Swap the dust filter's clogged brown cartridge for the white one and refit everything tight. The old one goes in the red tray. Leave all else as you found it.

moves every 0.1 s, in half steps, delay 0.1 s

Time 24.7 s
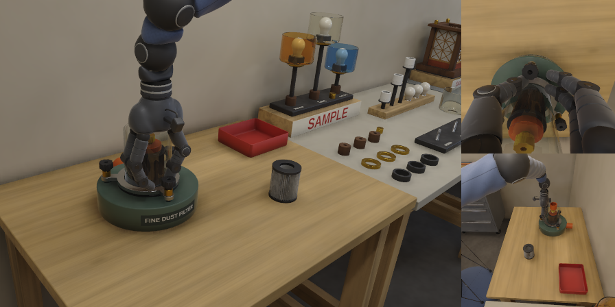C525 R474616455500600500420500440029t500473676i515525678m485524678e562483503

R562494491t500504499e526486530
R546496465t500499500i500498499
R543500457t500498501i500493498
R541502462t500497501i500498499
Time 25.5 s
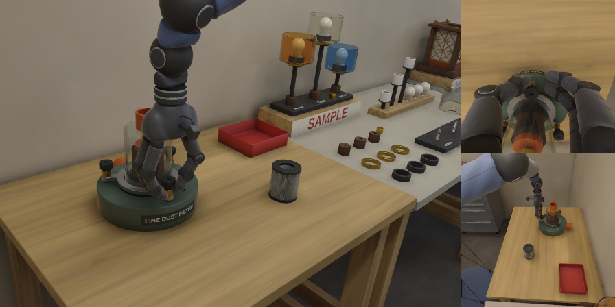C525 R478615446501600500420501440029t500473677i515525678m485522677e561482501

R490494547
R476498543t500505499
R467500521t500506499
R471498507t500507498
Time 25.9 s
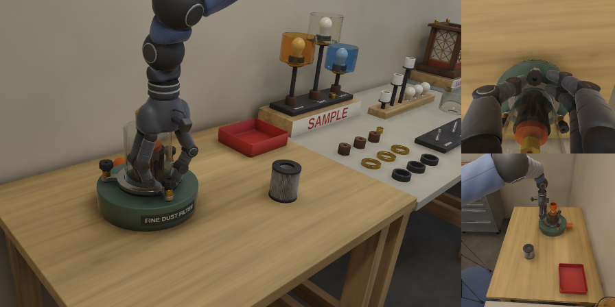C525 R474615454500600500420500440032t500470677i515525678m485524678e562483502

R512496505
R552494507t500507498e525490534
R559494488e521490527
R544496465t500500501e504498505
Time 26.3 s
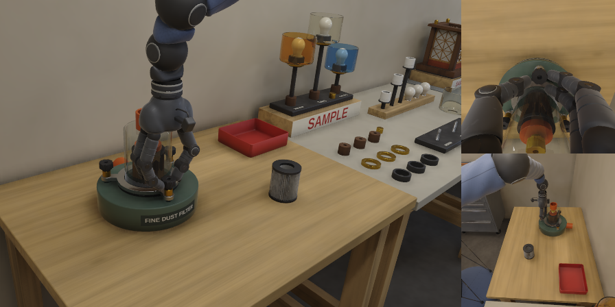C525 R480615454499600500420499440027t500477675i515529679m485525678e565481506

R539500458t500497501e500502500
R537500465m500494499
R500498475m500492498
R457496482m500492498
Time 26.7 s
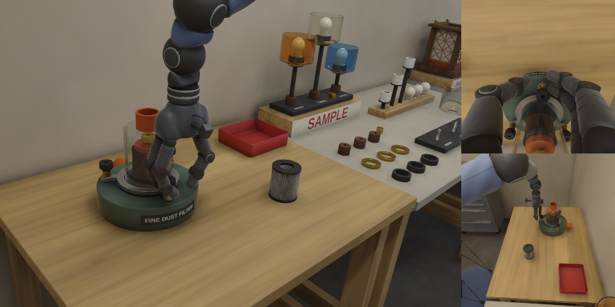C525 R485615447499600500420500440029t500474676i515525678m485527678e565481506

R455498504m500496499
R477500528m500500501
R484498536e502504506
R477496533
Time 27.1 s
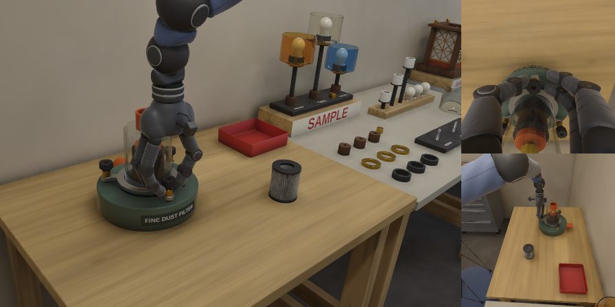C525 R478615452500600500420500440032t500470677i515525678m485524678e563482504

R482496516t500504499m500501500
R492498502
Rt500505499
hold
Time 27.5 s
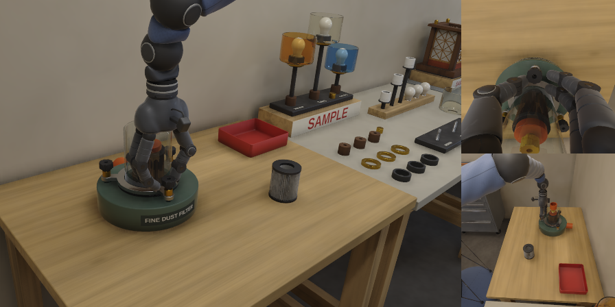C525 R475615454500600500420500440031t500471677i515525678m485525678e563482503

R499496496t500505499
R486498496t500505499
R479498498t500506499
R513498507t500506498
